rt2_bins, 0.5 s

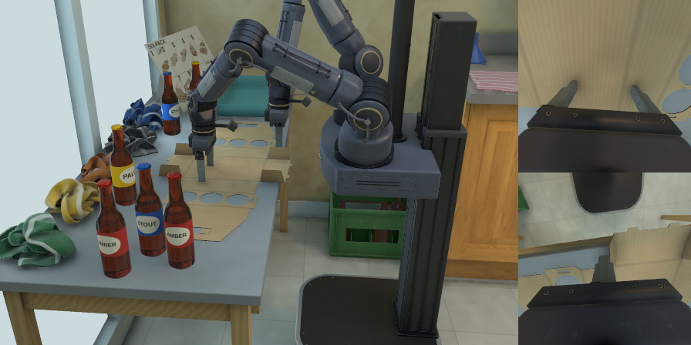R 311 -99 45, 0 7 -100, 3 100 7, 0. L 521 49 14, 1 0 -100, 3 100 0, 100. Base. Camera 177 1523 719, 11 -90 -43, -99 -12 -1

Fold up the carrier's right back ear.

0 129 161 113 146 127 128 255 128 128 128 128 128 128 23 128 128 128
